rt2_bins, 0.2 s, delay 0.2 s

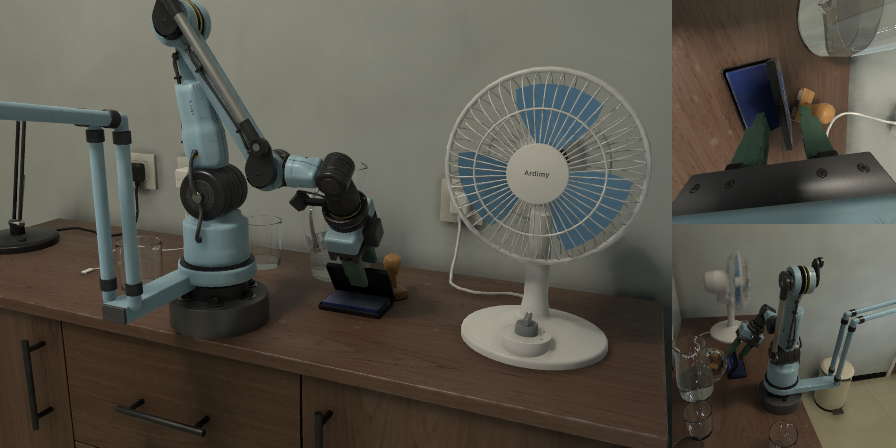R 192 135 73, -2 57 -82, -1 82 57, 39. Camera 586 -836 422, -40 88 -25, 91 42 0

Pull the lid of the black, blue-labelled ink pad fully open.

0 128 127 128 128 128 128 162
